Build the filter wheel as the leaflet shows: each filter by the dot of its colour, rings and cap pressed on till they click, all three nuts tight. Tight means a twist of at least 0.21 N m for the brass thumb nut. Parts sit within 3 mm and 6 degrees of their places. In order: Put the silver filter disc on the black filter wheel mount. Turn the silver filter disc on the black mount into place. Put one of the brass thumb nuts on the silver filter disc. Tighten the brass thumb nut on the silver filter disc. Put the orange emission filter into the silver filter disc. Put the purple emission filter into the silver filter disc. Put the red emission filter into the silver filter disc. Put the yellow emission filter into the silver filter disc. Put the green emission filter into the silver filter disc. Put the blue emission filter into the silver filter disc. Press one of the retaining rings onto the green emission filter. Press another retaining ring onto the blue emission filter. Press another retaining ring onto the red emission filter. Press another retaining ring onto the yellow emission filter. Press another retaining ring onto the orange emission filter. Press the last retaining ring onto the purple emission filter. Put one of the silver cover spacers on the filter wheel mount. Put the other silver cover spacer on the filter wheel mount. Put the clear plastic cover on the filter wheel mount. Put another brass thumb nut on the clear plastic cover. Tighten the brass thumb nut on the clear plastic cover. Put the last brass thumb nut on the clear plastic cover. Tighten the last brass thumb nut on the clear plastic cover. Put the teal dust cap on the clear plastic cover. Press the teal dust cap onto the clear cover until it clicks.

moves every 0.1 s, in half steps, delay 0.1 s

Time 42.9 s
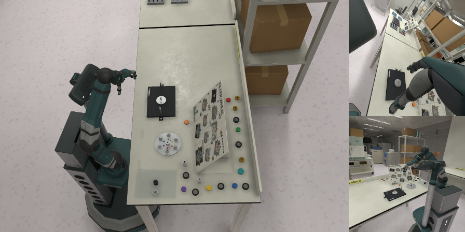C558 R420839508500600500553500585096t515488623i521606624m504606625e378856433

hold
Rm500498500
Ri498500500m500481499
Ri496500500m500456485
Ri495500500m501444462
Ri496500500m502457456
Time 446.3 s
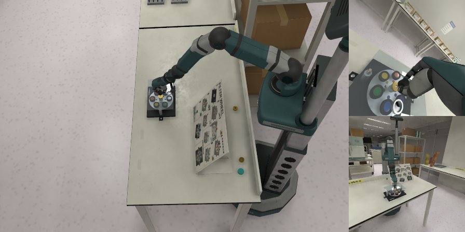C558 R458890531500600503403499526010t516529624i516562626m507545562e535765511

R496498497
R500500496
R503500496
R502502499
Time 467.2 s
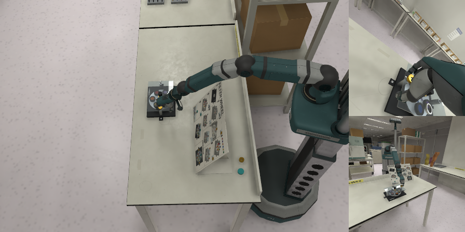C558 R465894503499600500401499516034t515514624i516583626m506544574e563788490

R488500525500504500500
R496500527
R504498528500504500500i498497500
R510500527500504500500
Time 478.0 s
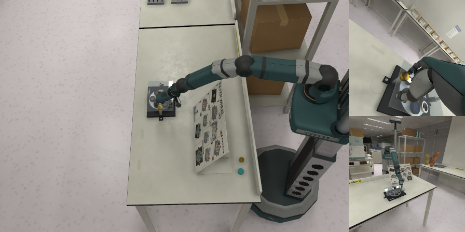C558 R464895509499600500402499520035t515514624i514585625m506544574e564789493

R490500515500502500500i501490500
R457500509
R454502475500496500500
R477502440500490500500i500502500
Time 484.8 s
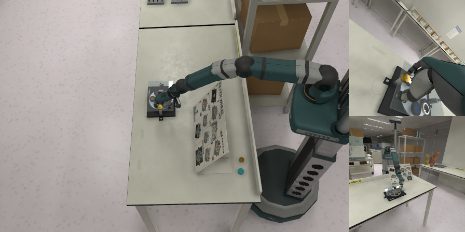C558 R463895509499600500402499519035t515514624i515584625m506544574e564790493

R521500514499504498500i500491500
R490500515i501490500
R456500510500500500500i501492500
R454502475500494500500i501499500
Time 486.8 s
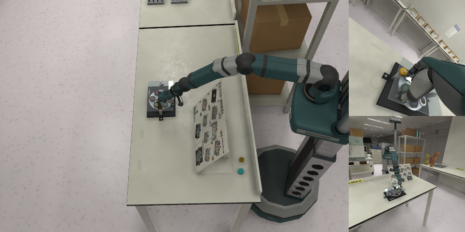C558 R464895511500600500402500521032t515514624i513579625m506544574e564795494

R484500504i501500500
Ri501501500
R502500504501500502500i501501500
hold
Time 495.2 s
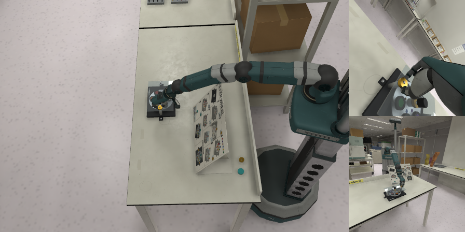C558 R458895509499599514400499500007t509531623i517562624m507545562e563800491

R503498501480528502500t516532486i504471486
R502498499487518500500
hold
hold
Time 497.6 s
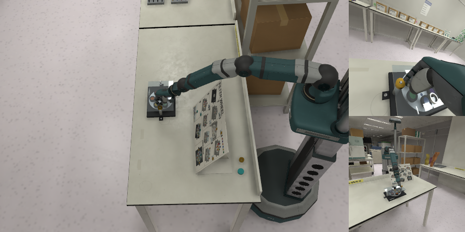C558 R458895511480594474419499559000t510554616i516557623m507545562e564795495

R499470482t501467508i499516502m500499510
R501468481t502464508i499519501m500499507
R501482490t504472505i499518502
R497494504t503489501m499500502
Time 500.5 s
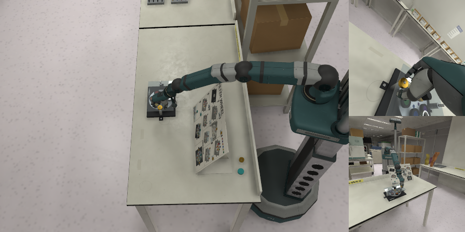C558 R458895508500600500402500518025t515519624i515575625m506543574e564800492

R500500496525468500500t500506499i500495499m500500499
R502500495530460500500t500502500i500498500m500500501
R502500495530460502500t501507499i501494499m500500499
R502500495531460503500t501512498i501488498m500500497
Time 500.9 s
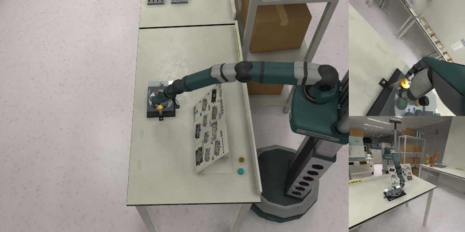C558 R458895508499599514400499499021t515522624i515572625m506543574e563799491

R504502495532462505500t502517496i502483496
R504502495532462508500t499496501i499504501m500500501
R504502495532466508500t499500500i500499500
R503502496521478505500t500514496i501486496m500500501
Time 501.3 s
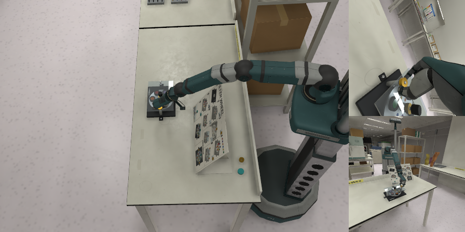C558 R458895508487592538405499468014t516527624i516568625m506543572e563794489

Rt503529490i504472490m500500497
Rt504531487i505469487
R500498500497502499500t504531487m500500497
R500498500489510497500i504470487m500500497
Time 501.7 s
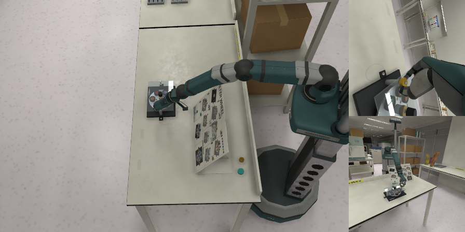C558 R458895508483589542408500462009t515530623i517565624m506543571e563794489

R497498504481520494500m500500497
R497496506477526495500t505531487m500500497
R498496505477528495500
R499498507477528495500t507532486i505471487m500500497
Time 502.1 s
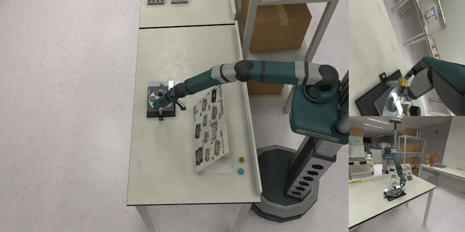C558 R458895507490594533404500473009t512529623i515564624m506543567e563796489

R498498508478528496500
R498498508478528496500
R499498507480526497500t511533486m500501498
R499498507487518498500
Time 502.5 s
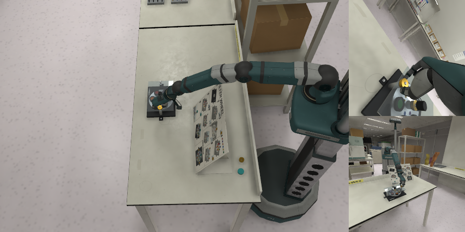C558 R458895507498598518400499493009t509530623i518563624m506543564e563799490

hold
Rt514533486m500501499
hold
Rt515533485
hold
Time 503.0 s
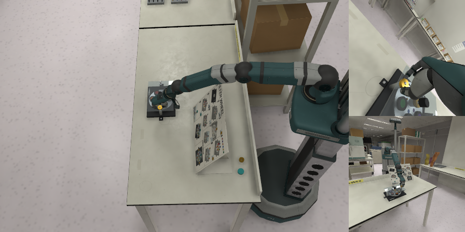C558 R458895507500599513400500500010t509529623i519563624m506545562e563800491

R501498506496506500500t516533485
R501498506488516499500
R502498508484522500500
R502498508482526501500t518533485
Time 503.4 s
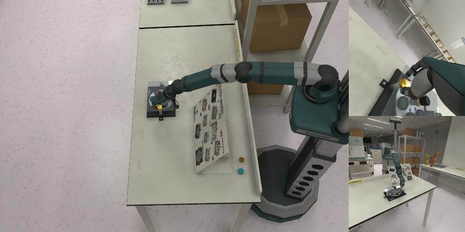C558 R458895507500600507400500509010t509530623i519563624m506545562e563800491

R502498508487520500500
R501498506494510501500
R501500506498504501500
Rt519534484i502472487
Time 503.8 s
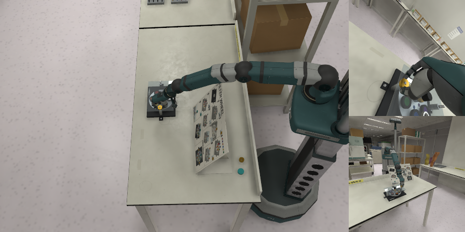C558 R458895507500600501402500517008t518531623i519562624m506545562e563800491

Rt509532486
R504500512499502498500t497508498i501488496
R514500513t491474511i501504501
R516498512t492470511i502509502
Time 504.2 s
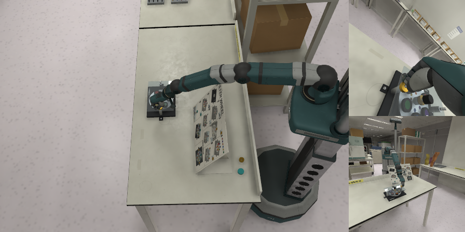C558 R456895507500600500402500518000t527556613i517556623m506545562e563801491

Rt492473508i501509501
Rt491471507i501509501m500499503
Rt487469507i499509501m500499506
R509510504t486465507i498505501
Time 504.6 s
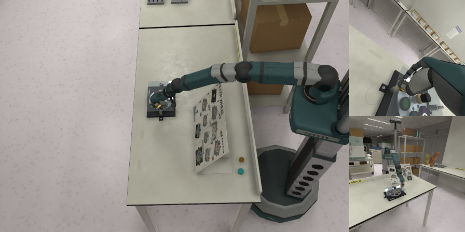C558 R457893507499600500402499519000t530542618i519568624m506544564e564800492

Rt484470504i497502501m500500506
R500502500t492495500m500500506
Rt498508500m500500505
R501500497t501513500m500500504
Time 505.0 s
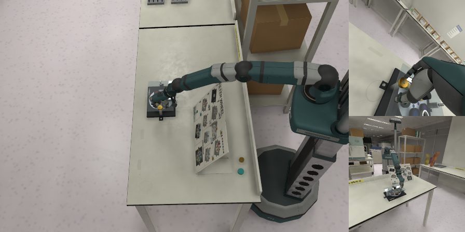C558 R458895508500600500402500519033t513510625i516572626m506544571e564800492

Rt503509500
hold
hold
R514462492501498502500i499501500
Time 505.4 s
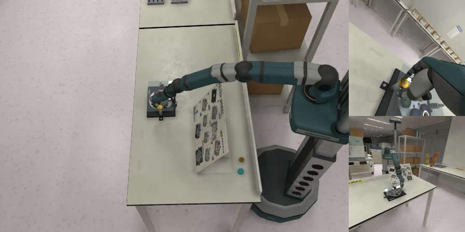C558 R458895508500600500402500518022t515520625i516572626m506544574e564800492

R533426482500498504500
R555412468501496506500
R572426456502494508500t500499500i500501500
R576434452502494508500
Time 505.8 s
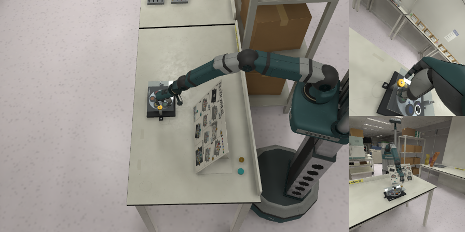C558 R466881503496600501401496516022t515521625i515573626m506544574e565779490

R578438451501494506500
R580438450499494503500
R579440448500494500500
R580442445498492496500
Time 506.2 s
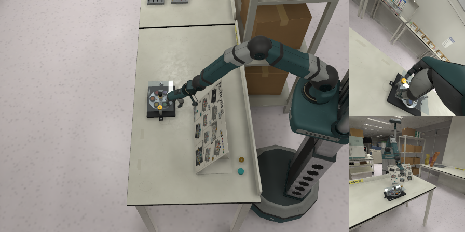C558 R482868493491600502401491512024t515520625i515574626m506544574e573755486

R580446445499492494500t500499500i500501500
R580448445500490491500
R580450443499490489500
R580450443500490487500
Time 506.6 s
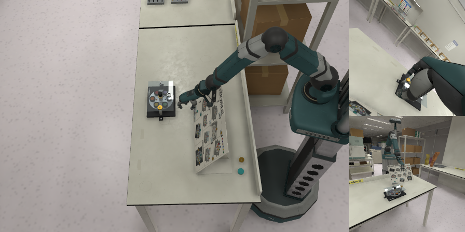C558 R501856480495600501400495505025t515519625i515574626m506544574e587735479

R580452443499488485500
R581454440500488484500
R581456440500488484500
R582456437500486484500
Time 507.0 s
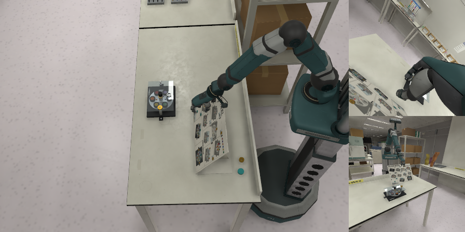C558 R516847469503600501400503497025t515519625i515574626m506544574e597727476

R582458437502484483500
R582460437502484483500
R583464435502482483500
R585472431501480486500
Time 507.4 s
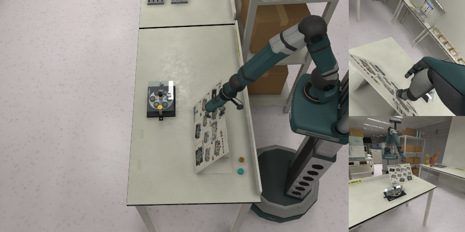C558 R533839457513599503402514486025t515519625i515574626m506544574e611718472

R586480428502480487500
R588492427502478487500
R585508426502476492500
R578532430501476497500
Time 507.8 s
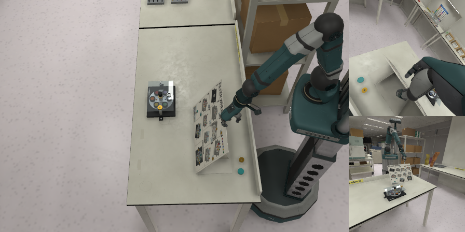C558 R553836442521598508407522469025t515519625i515574626m506544574e624713469

R570556437498478501500
R557580451497482504500
R543596465495488507500
R531606481494494510500
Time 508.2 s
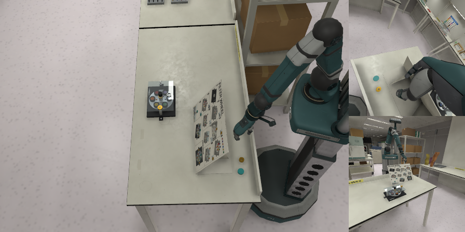C558 R563848433517598509412520458025t515519625i515574626m506544574e621715464

R520610491492496511500
R513610500493500513500
R509612504493500513500
R507612508493502513500
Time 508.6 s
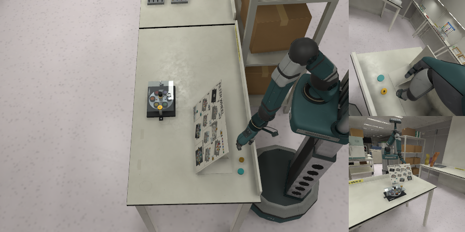C558 R567874432508600505411509455025t515519625i515574626m506544574e597731451

R507612508493502513500
R507612508494502510500
R504604507496502509500
R502568504
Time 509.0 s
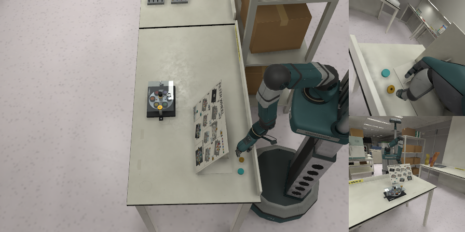C558 R568894433502600501410502456025t515519625i515574626m506544574e582750444

hold
hold
hold
R500500500500500500500
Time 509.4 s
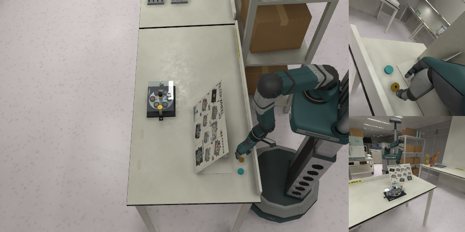C558 R568900433500600500410500456025t515519625i515574626m506544574e577760442

hold
hold
R500528500
R498552501
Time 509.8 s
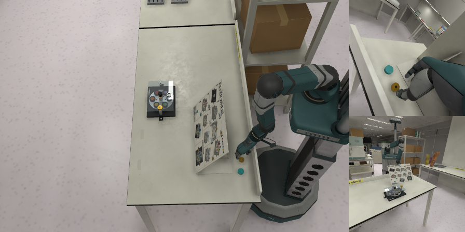C558 R568900433500600500410500456025t515519625i515574626m506544574e577760442

R497552499
R498538501
R501526502
R501518502
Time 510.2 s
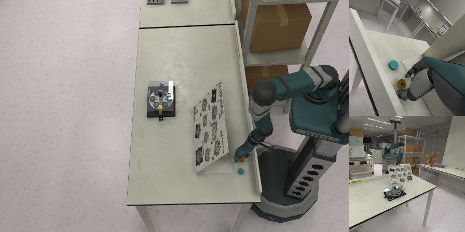C558 R568911433500600500410500456025t515519625i515574626m506544574e574772440

hold
hold
R500500500
Rt500506500i500494500
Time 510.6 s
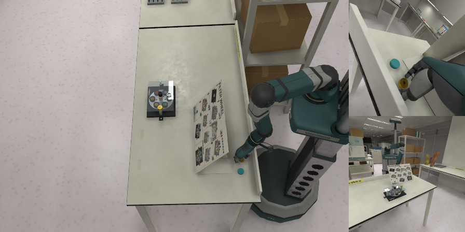C558 R568912433500600500410500456025t515519625i515574626m506544574e573773440

hold
Ri500493500
Rt500505500i500493500
Rt500505500i500493500
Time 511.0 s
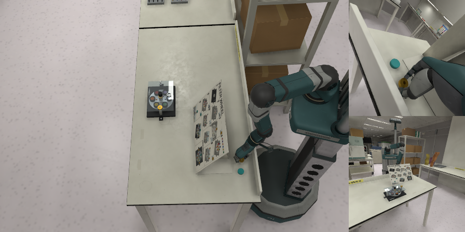C558 R568912433500600500410500456016t515525625i515568626m506544574e573773440

Rt500505500i500493500
Rt500502499i500495499
Rt500506498i501492497m500500498
Rt501509498i502490497m500500497
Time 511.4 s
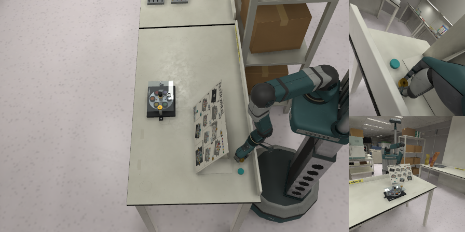C558 R568912433500600500410500456014t515526625i515565626m506544574e573773440

Ri501492498
Rt500511498i501492498m500500497
Rt500510498i501491498m500500497
Rm500500497
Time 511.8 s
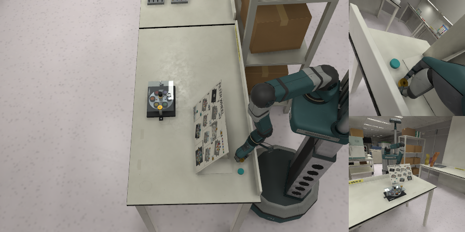C558 R568912433500600500410500456012t515527625i515564626m506544571e573773440

hold
Rt500509498m500500497
R500474500
R498430501501500497500
R496396502503502494500m500500497
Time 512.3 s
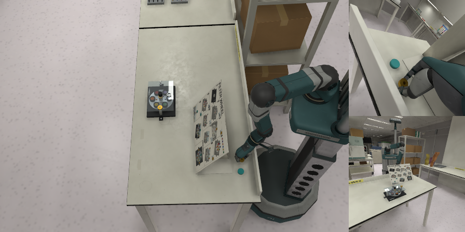C558 R568910433500600500410500456012t515527625i515564626m507544567e574771440

R496384505504502491500
R494382506506502490500
R494384506505502488500m500501498
R493384504507502487500
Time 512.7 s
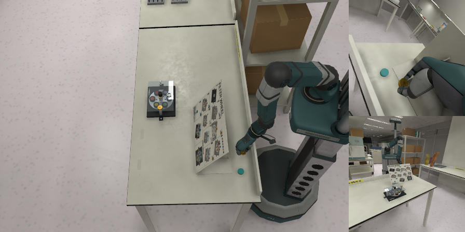C558 R566884434506600503410507457013t515527625i515564626m507544564e590738449

R491384505507502487500
R490384507505502488500
R487384509505504488500
R478388514502506492500
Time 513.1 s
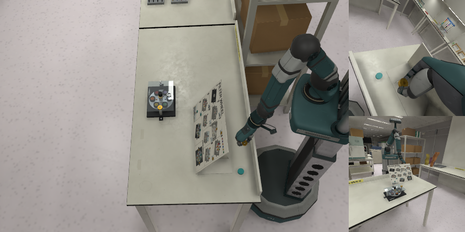C558 R565860435515599507410516460013t515527625i515564626m507545563e612719461

R466392521501510497500
R447410533498514505500
R427436546494520515500
R411464555494522522500
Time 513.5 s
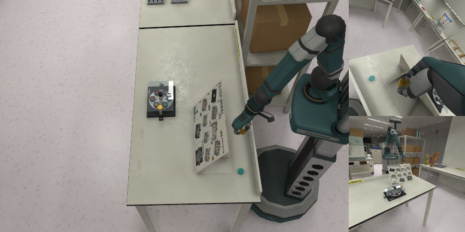C558 R559841439516599506408517466013t515527625i515564626m507545563e625713468

R403486560495522523500
R400506559497520520500
R398522555499518512500
R396534552500516504500
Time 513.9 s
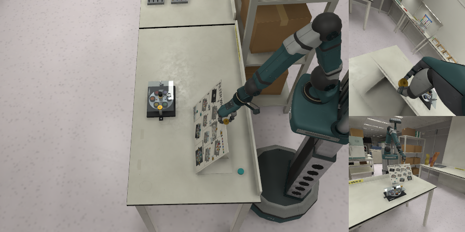C558 R537838452501600500402501482013t515527625i515564626m507545563e616716471

R395540550500514500500
R400544550501514497500
R401546549502512499500
R400548547501510502500
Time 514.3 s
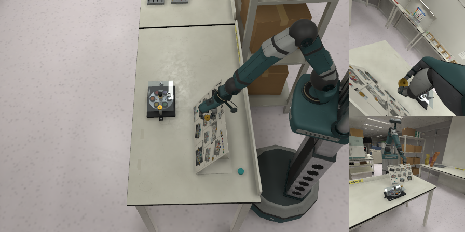C558 R519845460502600500400502491013t515527625i515564626m507545563e602723472

R400548547501510502500
R400546547499510503500
R401546549499510503500
R403548548500508504500
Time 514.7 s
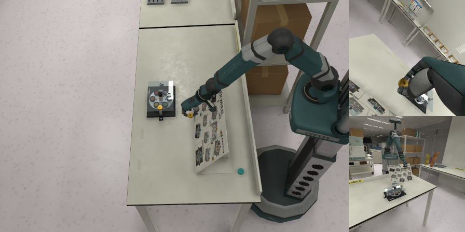C558 R498854470502600500400502498013t515527625i515564626m507545563e586736475

R402548546500506504500
R401548544501506502500
R401550544499506503500
R415562540500506504500
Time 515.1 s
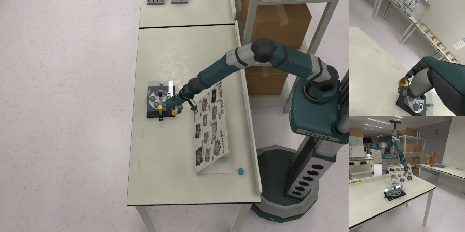C558 R478863479502600500400502504013t515527625i515564626m507545563e573753479

R438582532500504504500
R462576518
R484544509
hold
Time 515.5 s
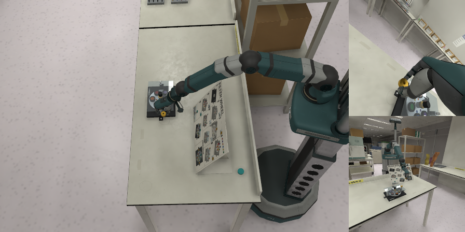C558 R464879486501600500400501507013t515527625i515564626m507545563e565776482

hold
hold
B502500495
B508500482
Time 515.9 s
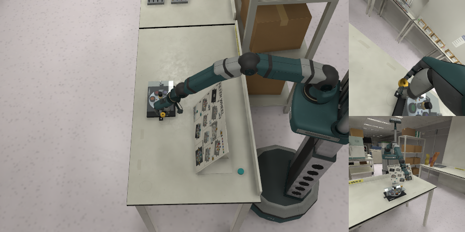C558 R464879486500600500400500507013t515527625i515564626m507545563e565776482

B516499464
R498502505 B523499448
R497504506 B528499439
B529498437
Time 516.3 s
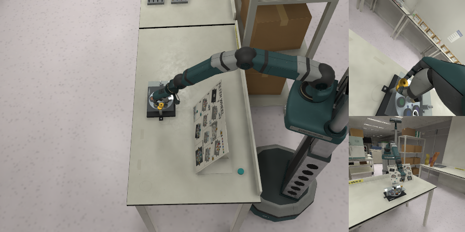C558 R461879507500600501401500516013t515527625i515564626m507545563e561775494

B526499441
B521499455
R503496496500500500500 B513500472
hold
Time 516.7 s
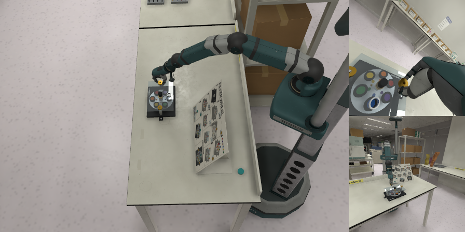C558 R459880544500600500405500532013t515527625i515564626m507545563e555776514

R502496495
hold
hold
hold
